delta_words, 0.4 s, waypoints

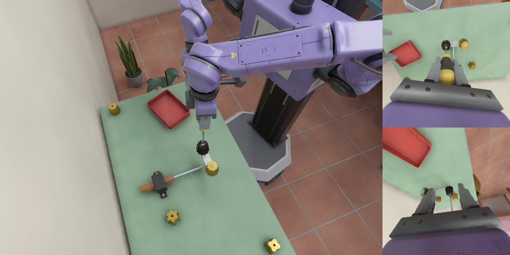R 5 617 519, 3 91 -42, 100 0 7, 56. L 17 565 359, 0 100 -2, 9 -2 -100, 28. Base. Camera 823, -3 86 51, 100 3 0

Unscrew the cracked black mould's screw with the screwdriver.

R left 1 L left 2 down 2 near 1 ccw 55 close 28 B500500500
